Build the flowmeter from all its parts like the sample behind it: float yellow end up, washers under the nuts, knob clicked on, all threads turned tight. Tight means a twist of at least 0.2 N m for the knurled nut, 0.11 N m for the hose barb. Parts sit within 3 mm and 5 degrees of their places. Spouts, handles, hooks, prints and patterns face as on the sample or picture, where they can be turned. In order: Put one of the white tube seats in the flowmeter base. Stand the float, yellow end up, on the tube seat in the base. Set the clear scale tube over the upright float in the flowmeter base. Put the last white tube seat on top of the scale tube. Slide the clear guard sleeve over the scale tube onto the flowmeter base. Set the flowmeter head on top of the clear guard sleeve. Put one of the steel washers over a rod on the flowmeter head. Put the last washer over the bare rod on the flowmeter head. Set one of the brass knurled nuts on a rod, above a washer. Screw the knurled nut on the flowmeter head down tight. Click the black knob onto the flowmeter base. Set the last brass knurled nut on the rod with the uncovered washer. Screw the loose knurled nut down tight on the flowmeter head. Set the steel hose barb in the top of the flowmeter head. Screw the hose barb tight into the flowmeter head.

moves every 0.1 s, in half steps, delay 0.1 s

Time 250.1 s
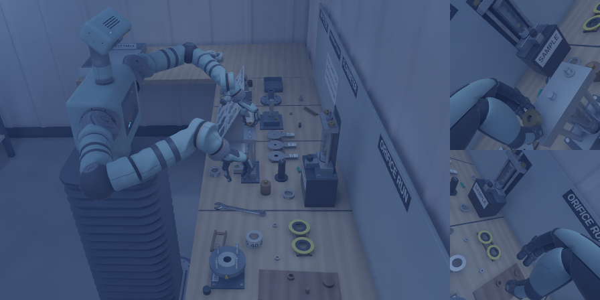C535 R501696492500600500595500530031t513518604i520561605m505561606e414665452 L517735632499600501407499536018t514477604i521445606m505448605e450679699

L496498503498602498500
L496498503498602500500
L496498503498604502500
L496498503498604502500
L496498503498604500500
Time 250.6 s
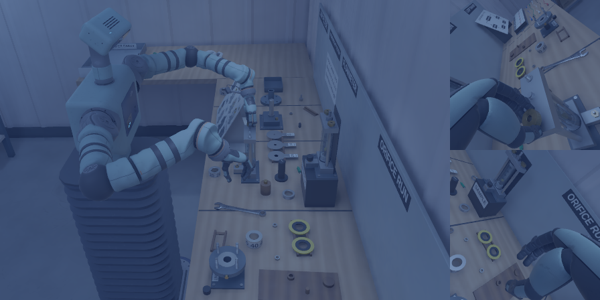C535 R501696491500600500595500530031t513518604i520561605m505561606e414665452 L517735632500600501478499597018t513477604i520445606m504447606e453684695

L494498503498604500500
L495498505500604500500
L495498505502604500500
L497498505502580500500t500491498i499508498m501507497
L497498505502538500500
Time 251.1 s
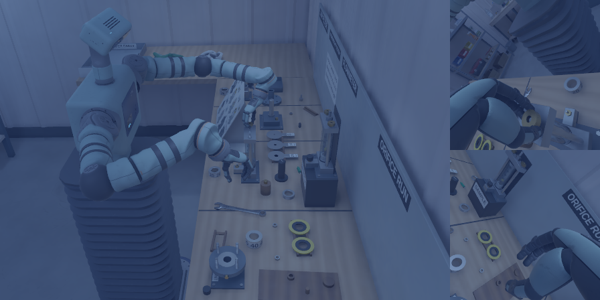C535 R501696491500600500595500530031t513518604i520561605m505561606e414665452 L517735632500600499569501572018t512477604i520446606m504447606e468686673

Lt500490497m501508497
Lt500488497i499509498
Lt501486496i499509497m500509496
Lt501493498i499505498m500505498
L497498507500496500500t501500500i499500500m499500500
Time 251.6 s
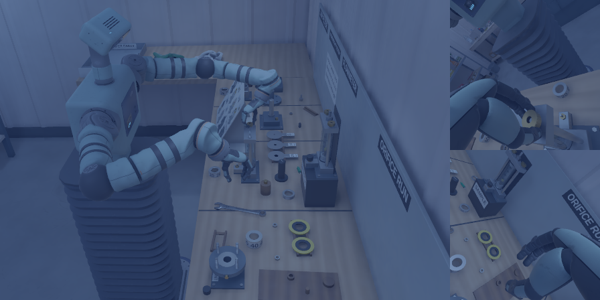C535 R501696492500600500595500530031t513518604i520561605m505561606e414665452 L516735632500600500581500559018t511478604i520446606m505447606e470685669

L497498507500492500500t501501500i500499500m500499500
L499498504502488500500t501502500i500498500m500499500
L499498504502466500500t501503500i500498500m500498500e489498526
L497498505500430500500t500503500i500497500m500498499
L496498503500406500500t500503500i499496500m500497499
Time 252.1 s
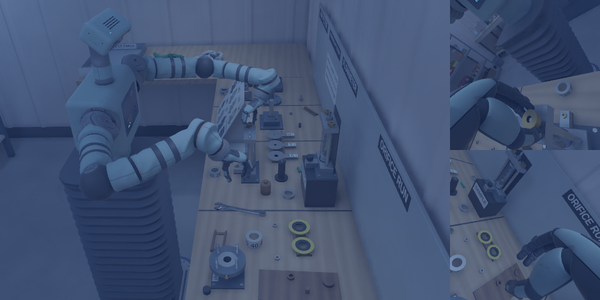C535 R501696492500600500595500530031t513518604i520561605m505561606e415665452 L517735632500600500572500569024t512480604i520443606m505444606e468685672

L497498505500398500500m500497499
L498496502500396498500t500501500i500499500m500498500
L498496500498396498500i500499500m500498500e447482569
L498496500498396498500
L498496500498398498500t501499500
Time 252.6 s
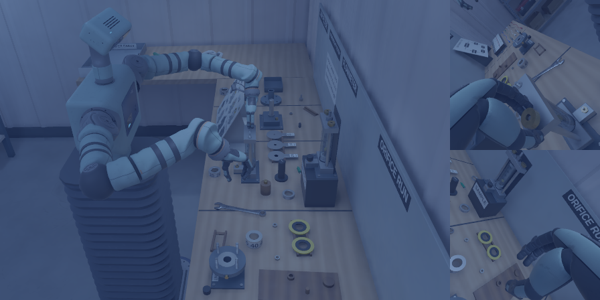C535 R501696492500600500595500530031t513518604i520561605m505561606e414665452 L517735633499600501488499599030t512482604i520440606m505440605e455684693

L498496500498398498500i500500499
L496496499498400498500
L495496497498400500500
L498496498500398500500i501500500
L500496500500398498500
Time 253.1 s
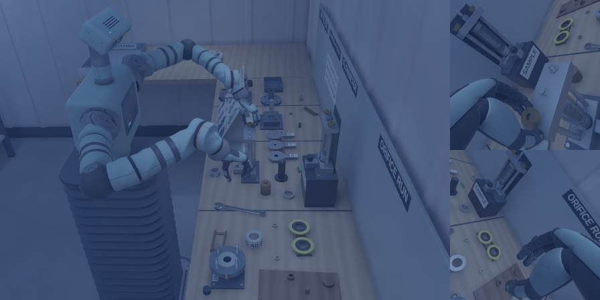C535 R501696492500600500595500530031t513518604i520561605m505561606e415665452 L516735632498600500411498546029t513481604i519439605m505439605e450676699

L500496502500398498500
L500496502502398498500
L498496500502398500500
L498496500502422500500
L498496500504464499500
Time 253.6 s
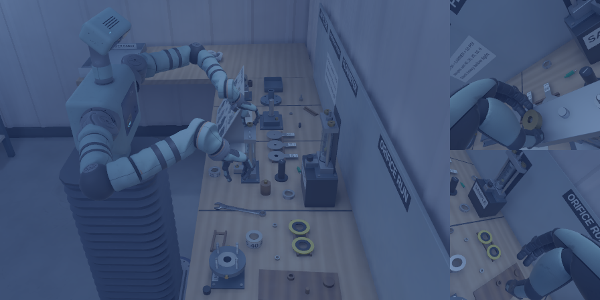C535 R501696492500600500595500530031t513518604i520561605m505561606e415665452 L517735633500600499412499453030t513482604i520439605m505439605e461677687

hold
hold
hold
hold
Lt500498500i500502500m500503500
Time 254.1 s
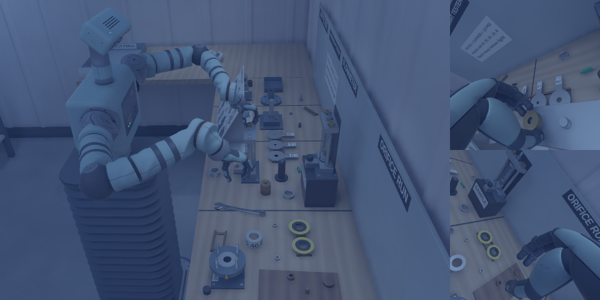C535 R501696492500600500595500530031t513518604i520561605m505561606e414665452 L517735633500600501420500440030t513482604i520439605m505439605e463676683

Lt500496500i500504500m500505500
Lt500498500m500505500
Lt500501500i500504500m500505500
Li500504500m500505500
Li500504500m500505500
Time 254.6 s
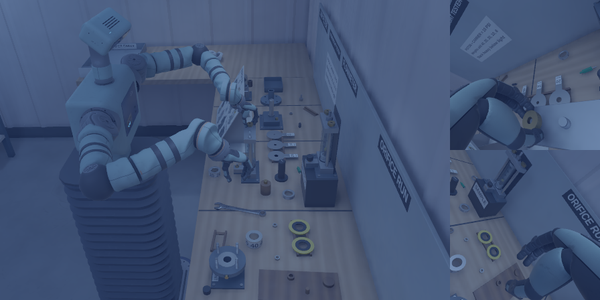C535 R501696492500600500595500530031t513518604i520561605m505561606e415665452 L517735632500600501420500440024t512481604i520443605m505445605e463676683

Li500504500m500505500
Li500504500m500501500
Lt500499500i500501500m500501499
Lt501492499i499502499m500503498
Lt501487497i499504498m500506497
hold
L496498501498506500500i499506499m500507498
L496498501498542500500t501490498
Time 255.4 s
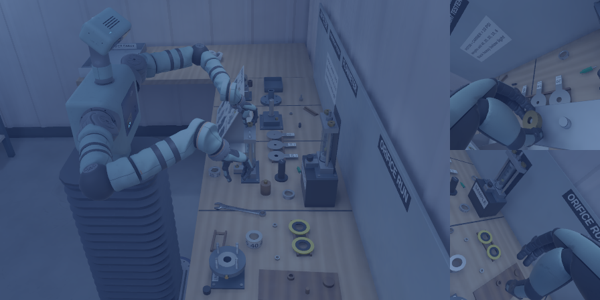C535 R501696492500600500595500530031t513518604i520561605m505561606e414665452 L517735632500600500420500440019t513479604i520447605m505449605e463676683

L498498500498582500500
L496498501500600500500t500489498i499507498m499508497
L496498501500604500500t500487497m499509496
L496498501498604500500t500485496i498509497
L494498501498604500500
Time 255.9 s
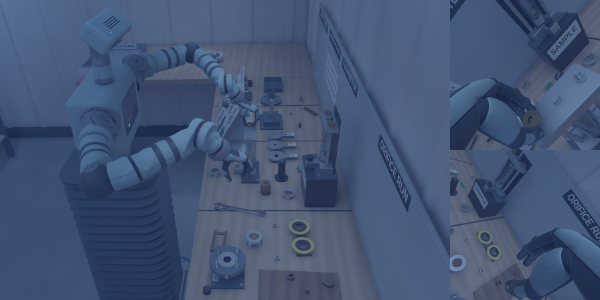C535 R501696492500600500595500530031t513518604i520561605m505561606e414665452 L517735632499600501401499517018t514479604i521447606m505449605e453678696

L494498503498602500500t499486496
L496498503498598500500m500510496
L496498503498600500500
L495498505498602500500
L495498505498604500500
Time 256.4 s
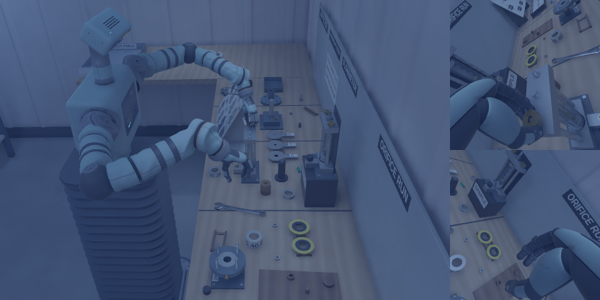C535 R501696491500600500595500530031t513518604i520561605m505561606e414665452 L517735632500600501457499590018t514478604i520446606m504448606e451679698

L497498505498604500500
L497498505500604502500t499488497m500511495
L495498505500604502500
L495498505500604500500
L497498507500600500500
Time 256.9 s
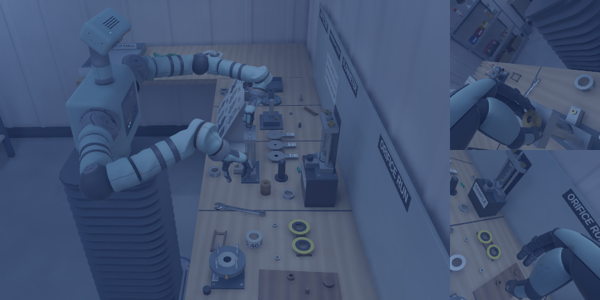C535 R501696491500600500595500530031t513518604i520561605m505561606e414665452 L516735632500600499552501585018t512478604i520447606m504448606e463686681

L499498506502564500500
L499498506502524500500
hold
hold
L499498506502496500500t500490497i499508497m500509496
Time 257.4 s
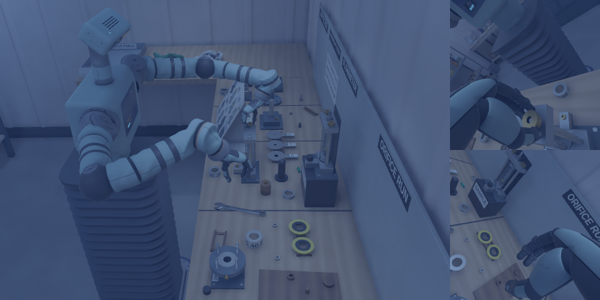C535 R501696491500600500595500530031t513518604i520561605m505561606e415665452 L516735632500600499581501559018t512478604i520447606m504448606e470685668

L499498506502494500500t500496499i500503499m500503499
L499498506502490500500t500501500i500499500m500499500
L499498506500480500500t500501500i500499500m500499500
L497498505500448500500t500502500i499499500m500499500
L497498505500414500500t500503500i499498500m500499500
